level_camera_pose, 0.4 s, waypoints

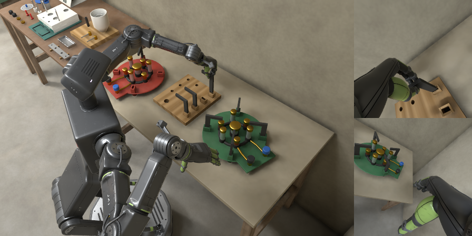R 20 928 585, 0 100 1, 92 0 40, 96, tips 15 -12 123, 21 106 124, 4 106 125, -13 107 122, -28 104 102. L 110 1096 1226, 1 100 0, -73 1 -68, 5, tips 15 -37 124, 24 -56 125, 6 -57 125, -10 -42 56, -22 -42 51. Base. Camera 2082, -4 76 65, 100 6 0
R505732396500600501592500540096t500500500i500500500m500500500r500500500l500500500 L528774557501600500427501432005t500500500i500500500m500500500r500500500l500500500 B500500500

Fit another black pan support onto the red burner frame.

L528770557501600500427501432000t502481493i498510496m500509496
